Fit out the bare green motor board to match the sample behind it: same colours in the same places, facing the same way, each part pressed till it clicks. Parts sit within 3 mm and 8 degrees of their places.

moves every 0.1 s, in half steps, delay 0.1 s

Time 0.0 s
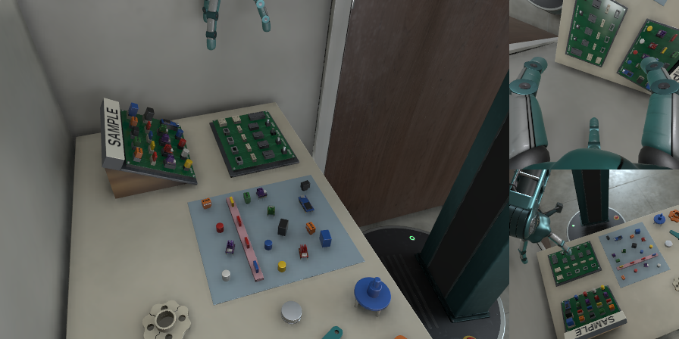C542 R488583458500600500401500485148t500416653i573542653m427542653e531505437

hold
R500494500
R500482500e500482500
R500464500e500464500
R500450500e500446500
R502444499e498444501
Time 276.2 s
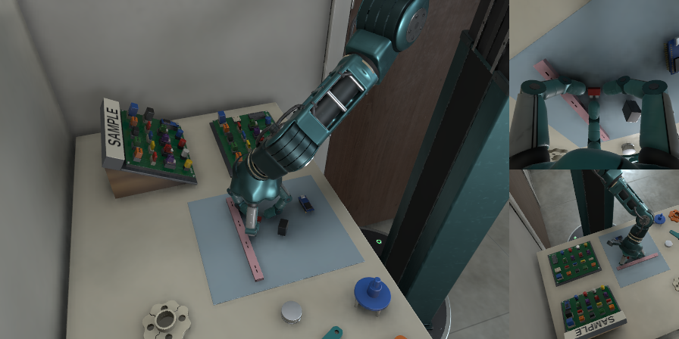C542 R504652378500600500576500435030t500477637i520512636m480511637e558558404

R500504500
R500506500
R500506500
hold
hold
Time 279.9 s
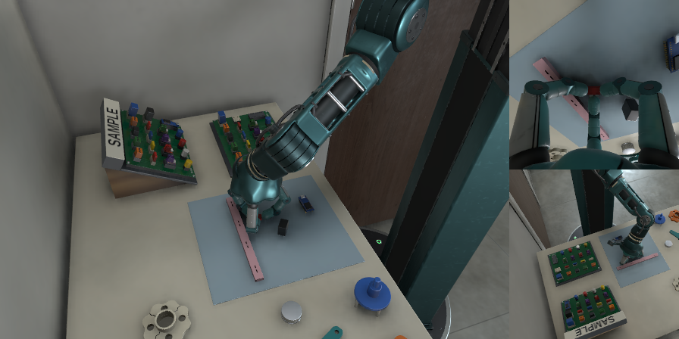C542 R504651378500600500576500435017t500481636i516509636m490506635e558558405

R499480498
R500484500
hold
Rm500500499
hold
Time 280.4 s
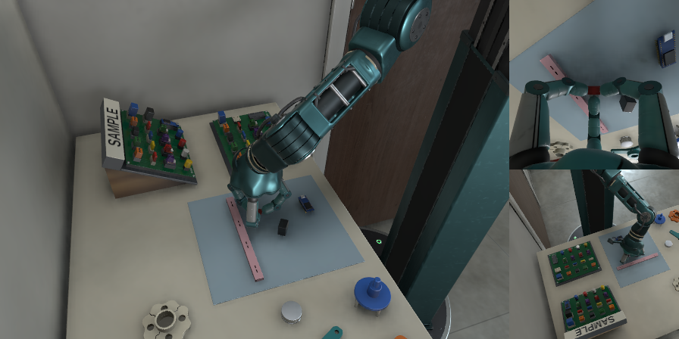C542 R504648378500600500576500435016t500481637i516509637m490506635e560559406

hold
hold
R498500476500486500500
R496500452500472500500
R496500436500464500500
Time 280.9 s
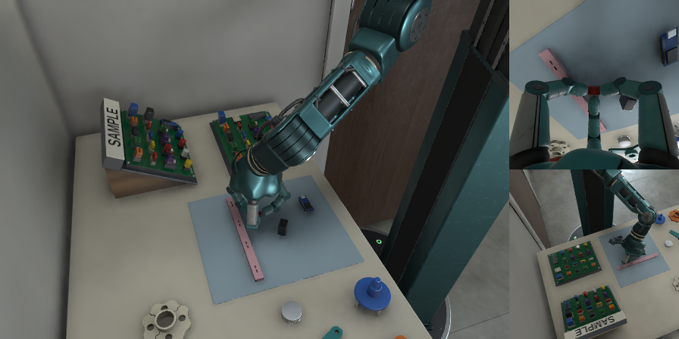C542 R503648373500600500582500443017t500481637i516509637m490506634e558558404

R496500433500462500500
R495500431500462500500m500500501
R495500434498462501500
R496500445498466501500
R496500456499474498500
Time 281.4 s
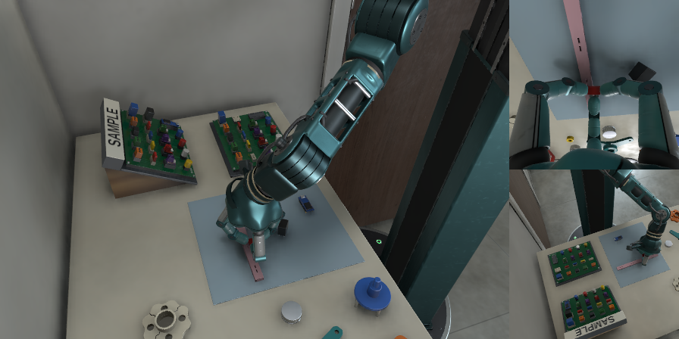C542 R502648357500600500596501472017t500481637i516509637m490506635e555556396

R497504474499486498500
R500510491
R502514499
R501510502
R500508500
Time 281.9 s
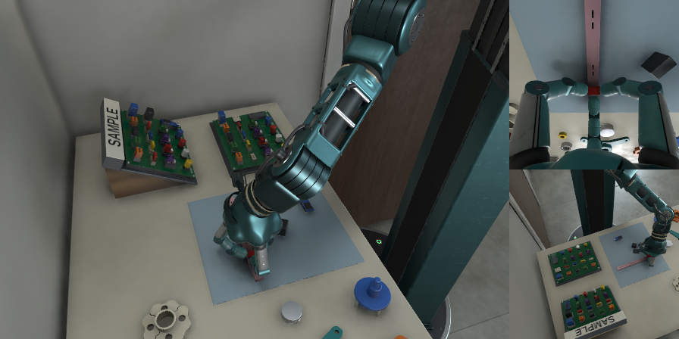C542 R502650353500600500598500478017t500481637i516509637m490506635e552554392

hold
R500502500
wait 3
R498500501
R497500499
hold
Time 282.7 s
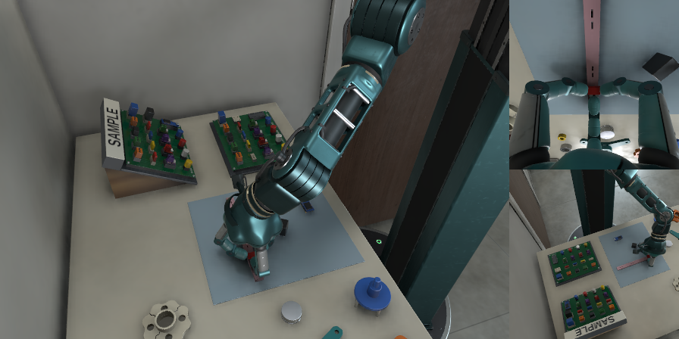C542 R502650353500600500598500478017t500481637i516509637m490506635e552554392

R499502498t500502499i497499499
R500502500t500501500i499500500
Rt500499500i501500500
Rt500498500i502501500m499501500
Rt500497500i502501500m498501500
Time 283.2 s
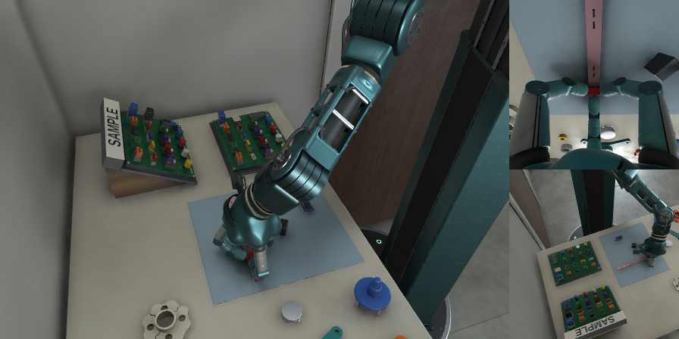C542 R502651353500600500598500478018t500480637i517510637m489506635e552554392

Rt500497500i503502500m497502500
Rt500495500i505503500m491505501
Rt500497500i503502500m491505501
hold
hold
